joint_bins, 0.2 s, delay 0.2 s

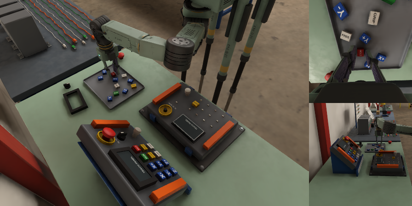R joints -35 104 85 117 75 87 12, 614 -183 31, 0 0 -100, 100 -8 0, 27. Torso joints 573. Base. Camera 962 545 716, -41 -49 -77, -74 67 -3

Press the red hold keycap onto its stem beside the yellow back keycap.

128 128 128 128 128 128 128 1 128 128 128 128
